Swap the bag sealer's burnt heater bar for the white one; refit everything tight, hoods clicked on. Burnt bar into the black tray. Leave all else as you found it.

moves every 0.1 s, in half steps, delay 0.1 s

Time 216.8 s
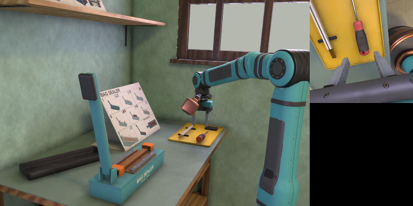C512 R559604607500600500592500460055

hold
hold
R500496497
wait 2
R505516497501500502500
R509536499
R512566499
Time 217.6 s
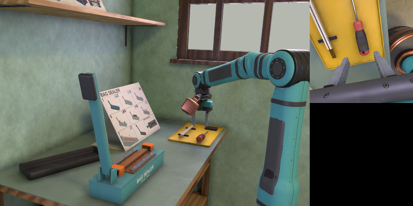C512 R559604607500600500592500460055

R511582502
R508582501
R504568499
R502546499
R500528497
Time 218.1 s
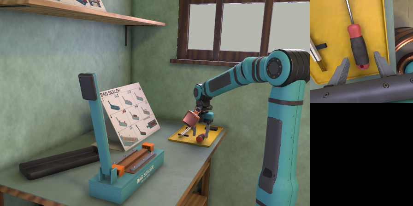C512 R561620607500600500592500460055

hold
R500502497
hold
hold
R500498497500498500460
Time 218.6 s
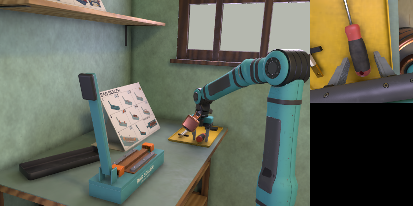C512 R561624607500600500592501460055

R500496497500498500460
R500496497500500500460
R500496500500500500467
hold
hold
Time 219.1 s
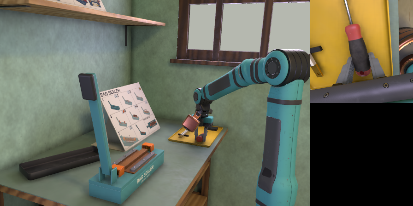C512 R561624607500600500592500460032

R500498497
hold
hold
R500490497
R500478497
R496454498500504500500
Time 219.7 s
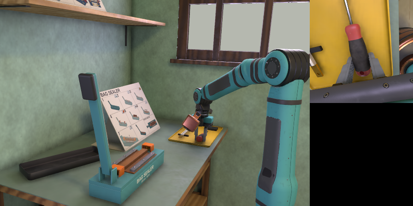C512 R561624607500600500592500460032

R488432501498510501500
R475404503495518503500
R463384504492526506500
R452370504489532508500
R446368503489536508500
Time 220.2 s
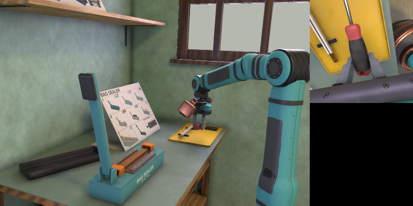C512 R556606608497600497586501450032

R434384493487538509500
R420408476488538511500
R397442455488538511500
R384470439491538511500
R374488427491538511500
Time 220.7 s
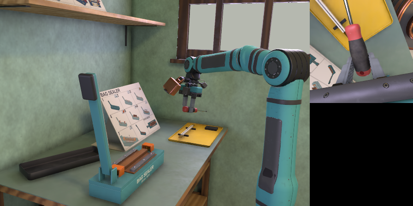C512 R542586605489599490571500429032

R370494422492538513500
R367496422491538516500
R367498422493538517500
R367498422493538517500
R367498422494538516500
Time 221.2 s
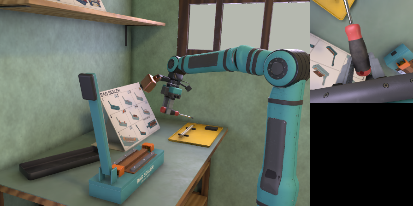C512 R511584588476596489544500410032

R366498423494538516500
R366498423497538517500
R367498425497538517500
R370496425497538517500
R368496426498538518500
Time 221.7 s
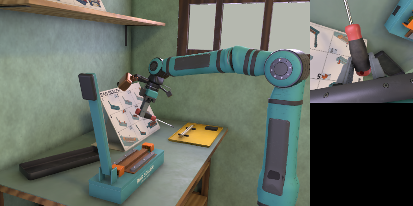C512 R481584572464593494517501401032

R368496426500538517500
R368496426500538517500
R371498427501538516500
R378506424503538518500
R388514420503538518500
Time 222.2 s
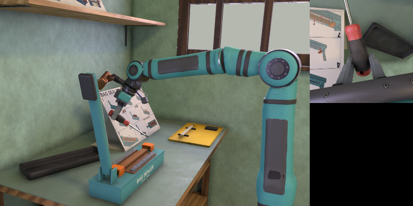C512 R453584556453588506487500401032

R409532412504536517500
R434548412503534515500
R467554421504526512500
R491546438504518509500
R510530462
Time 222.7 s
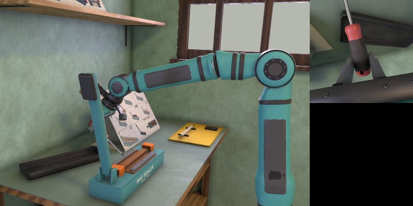C512 R437592538448582521463500407032

R515518480501504502500
hold
hold
hold
hold
hold
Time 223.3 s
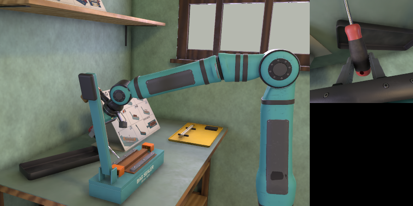C512 R438596534447581524460501408032

hold
R504496502
hold
hold
R504498499
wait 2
R508492497497500495506
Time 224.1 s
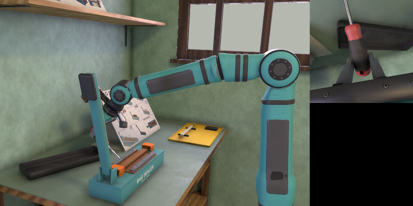C512 R438596535447581524460501408032

R514486495495500489500
R525478490492500481500
R537474486490500475500
R545470481488500472500
R549470480487500470500
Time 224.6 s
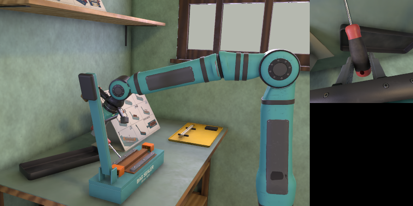C512 R441594534453586521460501408033

R553474478485500469500
R557480477485500469500
R559484476485500469506
R560486475487500470500
R560488475488500469500
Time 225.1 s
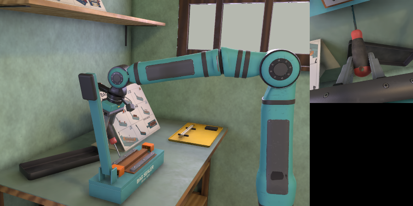C512 R453589529475596511460500408031

R560488475488500469500
R560492475487500468500
R557496477487500468500
R548500481488500472500
R534502486490500478500
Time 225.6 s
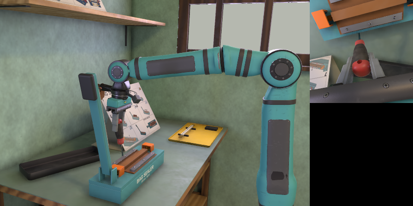C512 R465586523496600502460500408032

R521504492494500485500
hold
hold
hold
hold
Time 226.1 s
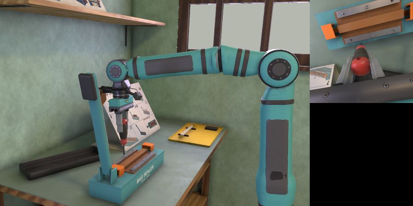C512 R470586521506600498460500408032

R502504499499500498490
hold
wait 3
R498492501
R497476502500502500500
R493452505500516500500
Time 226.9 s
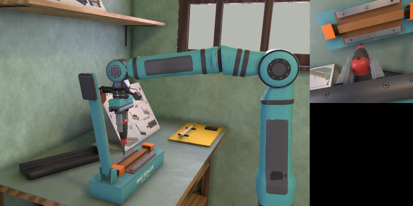C512 R469586521506600498460500408031

R495436506501534502500
R499434506501568502500
R503442505502598503500
R508450501502620503500
R510454500502630503500
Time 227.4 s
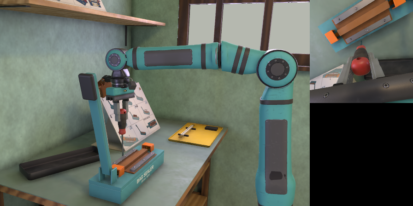C512 R468576522505600496438500422031

R510460498503632500500
R511464495503632500500
R512472486504630499500
R514478478503628500500
R515486472502626499500
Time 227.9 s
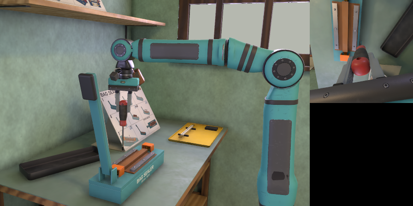C512 R470567522499600497402500519031

R514492468502624499500
R516496467500624497500
R516498467500624497500
R514498471499610498500
R510498479499584498500
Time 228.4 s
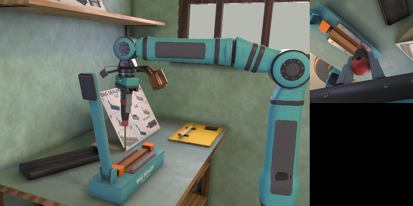C512 R473565515499600501459499591031

R507496485499552498500
R504496492499526498500
hold
R503498500
hold
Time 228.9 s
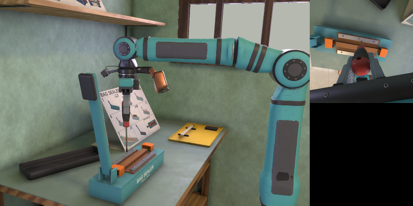C512 R474565512500600501499499600031

hold
R496498488
R491500480
R491502480
R498506490500500503500
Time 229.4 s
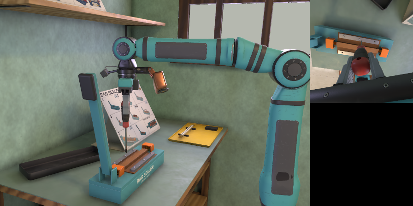C512 R473566510500600501499499600031

R500512497
R504516499500492503500
R503512500500456500500
R502506499502412499500
R502504499502380499500
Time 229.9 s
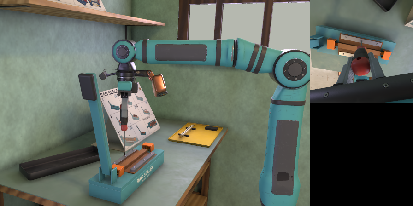C512 R473568509499600500492500600031

R503504498502370499500
R504504499502370499500
R504504499503368500500
R504504499503368500500
R504504499503368500500
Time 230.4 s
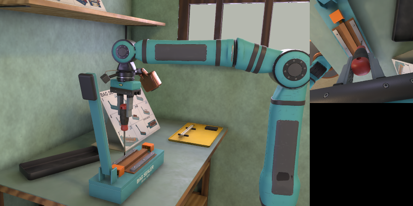C512 R473568509500600500415500552031

R504502499503370500500
R503502500503368500500
R503502500503368500500
R503502500501368502500
R504502502501370502500
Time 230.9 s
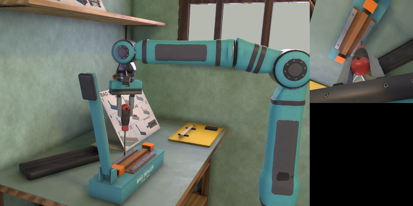C512 R473568508500600500411500455031

R504502502501370502500
R504502502501368502500
R501502502501368502500
R501502502500368500500
R501502502500368500500
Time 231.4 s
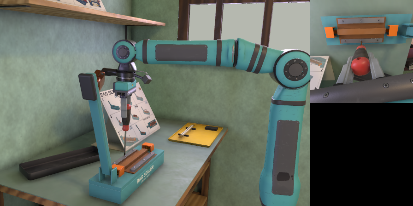C512 R473568509500600501489501401031

R501502502498368501500
R501502502498370501500
R501502502498370501500
R500502500500370500500
R500502500500368500500
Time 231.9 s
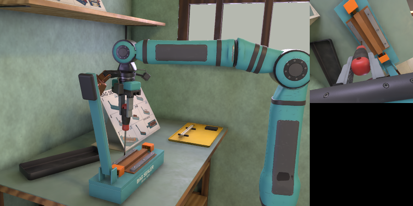C512 R473568509500600501578501437031

R500502500500368500500
R500502500499368498500
R500502500499368498500
R499502498499368498500
R500502497499370498500
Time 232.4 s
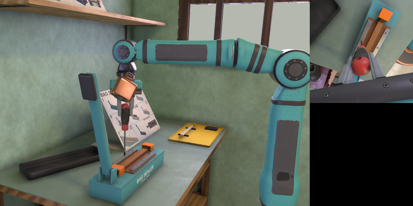C512 R473568509499600501595500532031

R500502497502370499500
R502494499500402500500
R502484499500452500500
R503480500499520498500
R504482499500578500500
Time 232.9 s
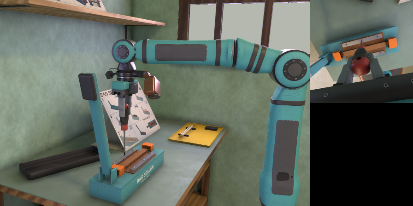C512 R472568509499600500541500591031

R504490499500614500500
R503496500498630501500
R506496501498632501500
R504498502498634501500
R506496501500634503500
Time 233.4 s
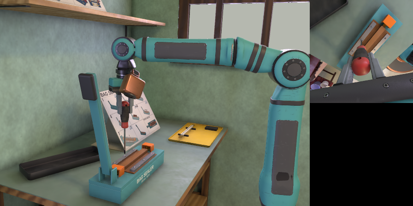C512 R473566509500600500593500536031

R504496499500634503500
R504496499500632503500
R503498498498632501500
R503498498500632500500
R503498498500634500500
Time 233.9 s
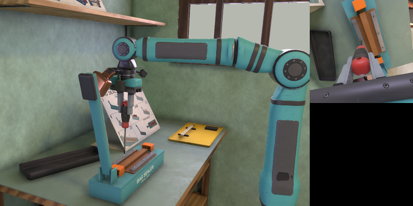C512 R473566509500600500580500439031

R503496498501634502500
R503496498501634502500
R503498498501634502500
R503498498500632500500
R502498499498632501500
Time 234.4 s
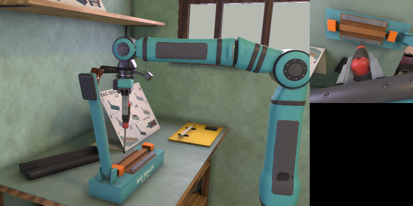C512 R473566509500600500500500400031

R502496499498632501500
R502498499500634500500
R502498499500634500500
R500498500500634500500
R500496500500634500500
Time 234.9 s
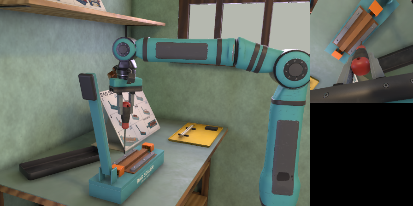C512 R473566509499600500414499448031

R500496500500634500500
R500498500500608500500
R502498499500564500500
hold
R503496500
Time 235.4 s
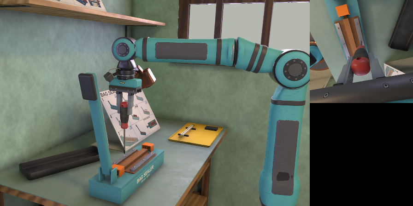C512 R473566509499600501409499542031

hold
hold
R503508500500502500500
R503516500499494498500
R503516500499454498500
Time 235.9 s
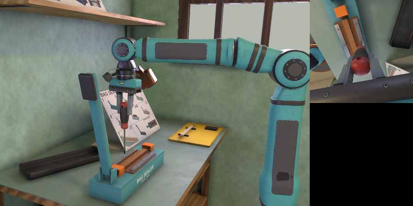C512 R473567509500600501410499545031

R504508499500410500500
R504502499500378500500
R504502499500366500500
R504502499500364500500
R506502501500364500500
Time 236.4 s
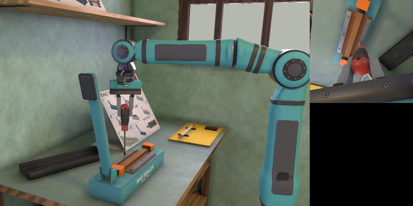C512 R473568509500600500402500483031

R506502501501364502500
R504502502500364500500
R504502502500364500500
R504502502500364500500
R504502502500364500500
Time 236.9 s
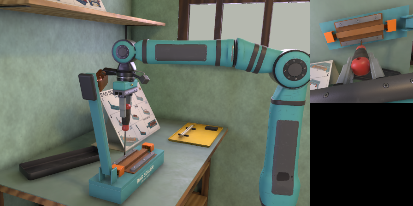C512 R473568509500600500465500406031

R501502502500364500500
R501502502500364500500
R501502502500362500500
R501502502498362501500
R501502502498364501500
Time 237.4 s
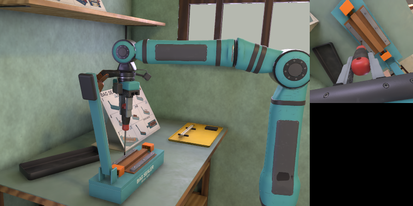C512 R473568509500600501571501429031

R501502502500364500500
R500502500500364500500
R500502500500364500500
R500502500499364498500
R500502500499364498500
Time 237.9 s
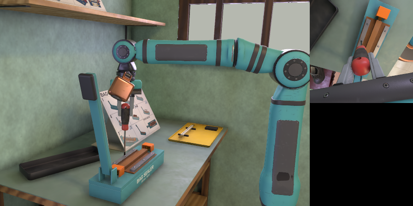C512 R473568509499600501597500525031

R499502498500364500500
R500500497500370500500
R500492497500412500500
R502482499500468500500
R503478500500540500500
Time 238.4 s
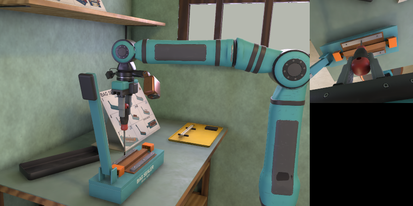C512 R472568509500600500541500591031

R506484501500590500500
R504492499500622500500
R504496499498630501500
R504498499498632501500
R506498501498632501500
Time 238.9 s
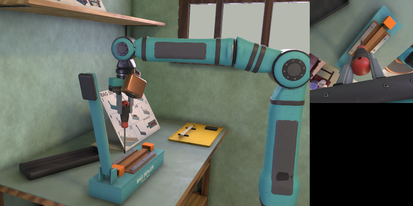C512 R473565509500600500592500540031

R506498501498634501500
R504496499501634502500
R504496499501634502500
R503496498501634502500
R503498498498634501500
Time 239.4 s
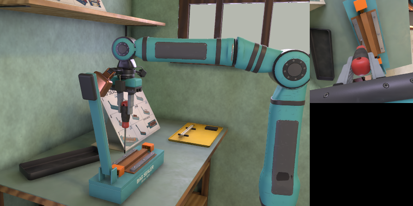C512 R473566509500600500587500451031

R503498498498632501500
R503498498500632500500
R503496498501632502500
R502496499501634502500
R502496499500634500500
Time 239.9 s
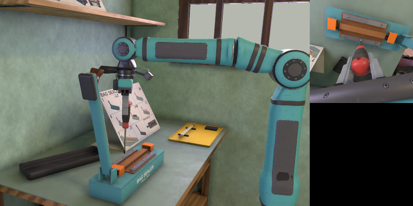C512 R473566509500600500494500400031

R502498499500634500500
R502498499500634500500
R502498499500634500500
R502496499500632500500
R500498500499632498500
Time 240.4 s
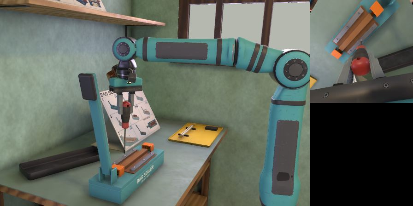C512 R473566509499600500411499454031

R500498500499632498500
R500498500499630498500
R500506500500598500500
R503514500500550500500
R503516500500480500500
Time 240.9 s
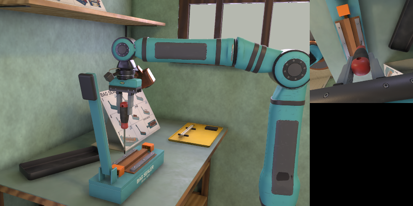C512 R473566509500600500409500542031

R504508499500420500500
R504502499500380500500
R504502499502366499500
R504502499500364500500
R504502499500364500500
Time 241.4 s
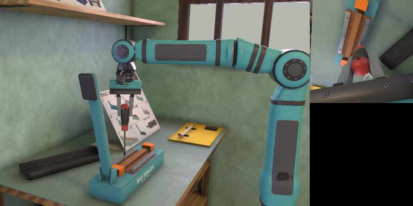C512 R473568509500600500403500476031

R506502501500362500500
R504502502500362500500
R504502502500362500500
R504502502500364500500
R504502502500364500500
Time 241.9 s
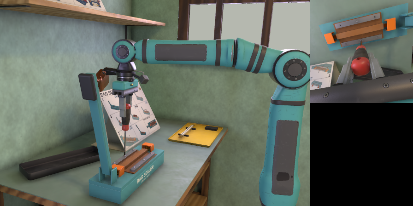C512 R473568509500600500471500404031

R504502502500362500500
R501502502500362500500
R501502502500362500500
R501502502500364500500
R501502502498364501500
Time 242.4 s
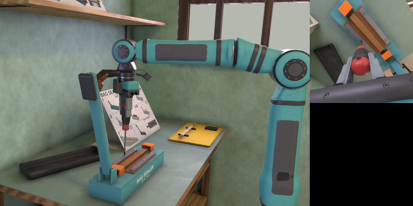C512 R473568509500600501568501426031

R501502502498364501500
R498502501500362500500
R500502500500362500500
R500502500500362500500
R500502500500362500500
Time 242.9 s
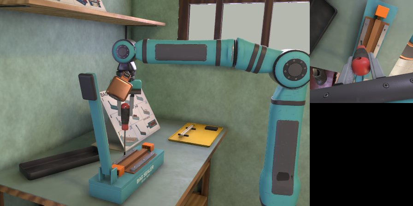C512 R473568509500600501599500511031

R499502498500362500500
R499502498499364498500
R500502497500396500500
R502502499500442500500
R503502498500480500500
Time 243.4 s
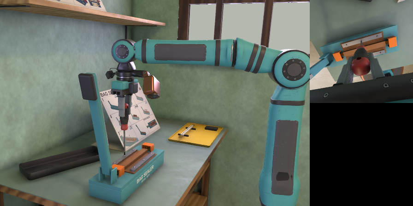C512 R473568509500600500540500591031

hold
hold
R503490500500506500500
R503480500500520500500
R503480500500558500500
R504486499498596501500
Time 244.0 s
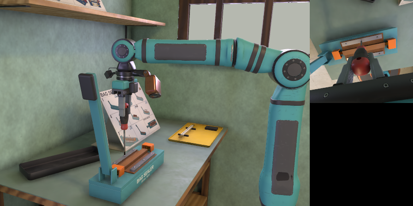C512 R472567509500600500541500591031

R504494499498624501500
R506496501498632501500
R506496501498634501500
R506498501498632501500
R504498499498632501500
